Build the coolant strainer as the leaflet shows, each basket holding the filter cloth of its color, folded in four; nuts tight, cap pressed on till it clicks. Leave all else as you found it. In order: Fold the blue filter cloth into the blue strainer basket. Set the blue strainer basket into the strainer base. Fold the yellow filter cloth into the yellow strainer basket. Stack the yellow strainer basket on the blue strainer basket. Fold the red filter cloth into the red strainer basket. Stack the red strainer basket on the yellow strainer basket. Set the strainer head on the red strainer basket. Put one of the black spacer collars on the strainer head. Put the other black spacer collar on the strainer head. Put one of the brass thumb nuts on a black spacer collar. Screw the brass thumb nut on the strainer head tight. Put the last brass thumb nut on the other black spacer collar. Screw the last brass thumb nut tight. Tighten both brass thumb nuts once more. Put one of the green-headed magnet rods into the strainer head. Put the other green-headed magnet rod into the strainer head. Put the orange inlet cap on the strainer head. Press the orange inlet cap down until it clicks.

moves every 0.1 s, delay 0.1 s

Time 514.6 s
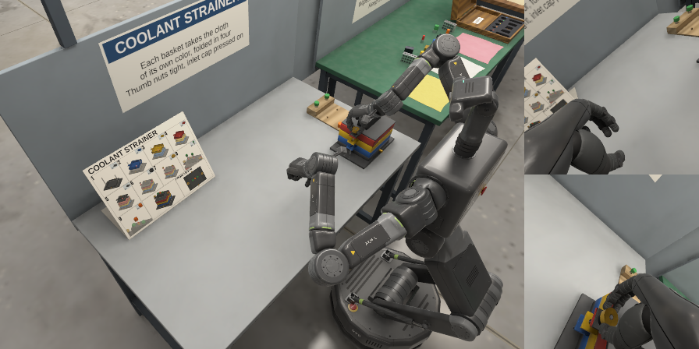C548 R596754539505600505435499576019t515528624i524561625m506564625r490543556l478542551e668684568 L538754471507600506560500420028t515475624i524432625m506431625r490460566l478461559e547733375

R500501499500519500500
R500500499500521500500
R500500499500521500500
R500500500499521499500
R500500500499520499500e484497489
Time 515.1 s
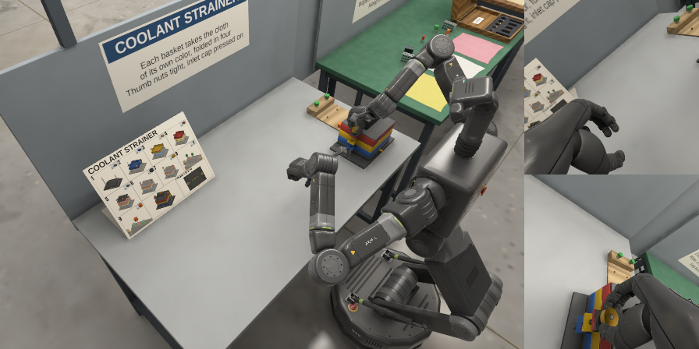C548 R596754539506600503463499593019t515528624i524561625m506564625r490543556l478542551e660682563 L538754471507600506560500420028t515475624i524432625m506431625r490460566l478461559e547733375

R500501499500520500500
R500500499500520500500
R500500500500520500500
R500501500499521499500
R500501500500521499500
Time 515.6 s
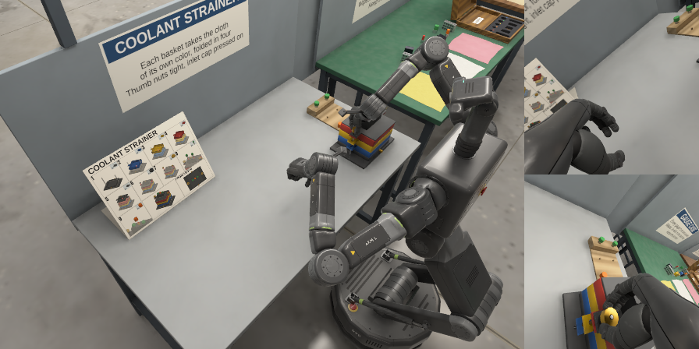C548 R596754539507600501496500600019t515528624i524561625m506564625r490543556l478542551e654681559 L538754471507600506560500420028t515475624i524432625m506431625r490460566l478461559e547733375

R500500500500520500500
R501500500500520500500
R501500500499521500500
R500501500499521499500e489502493
R500501500499520499500t505527490i497487495e491496490
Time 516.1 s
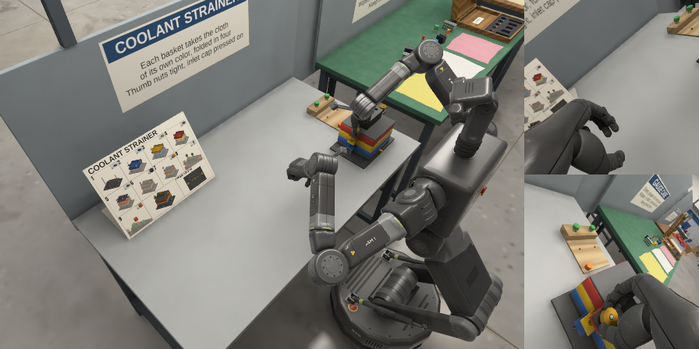C548 R596754540507600498531500595019t515528624i524561625m506564625r490543556l478542551e648682556 L538754471507600506560500420028t515475624i524432625m506431625r490460566l478461559e547734375

R500500500500520500500e491492487
R501500500500521500500
R501500500499519500500
R500501500499513500500
hold
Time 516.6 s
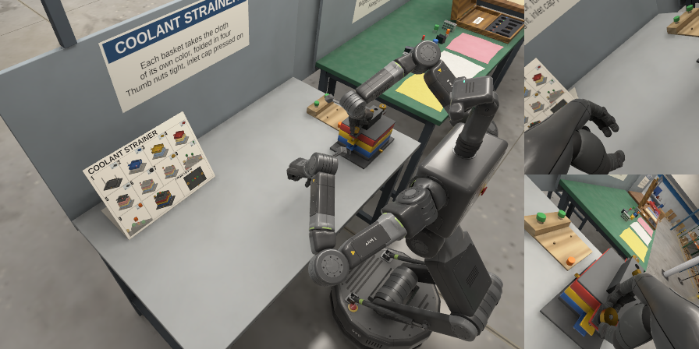C548 R596754540506600496560500580019t517529624i523562625m506564625r490543556l478542551e645681553 L538754471507600506560500420028t515475624i524432625m506431625r490460566l478461559e547733375

R500500500
Rt502526490i498487495
hold
hold
hold
